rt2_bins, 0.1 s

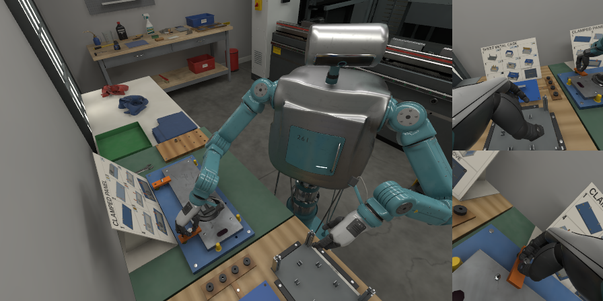R 563 -308 48, 0 2 -100, 87 -50 -1, 8, tips 16 36 123, 24 55 126, 7 63 127. L 442 114 172, -10 -49 -87, -98 19 1, 37, tips 15 -11 124, 15 -82 126, 6 -44 74. Base. Camera 868 82 828, -64 -42 -65, -50 86 -7

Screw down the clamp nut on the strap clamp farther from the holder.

0 128 128 128 128 127 83 255 128 128 128 128 128 128 128 128 128 128 128 128 128 128 128 156 128 128 128 128 128 128 128 128 128 128 128 128
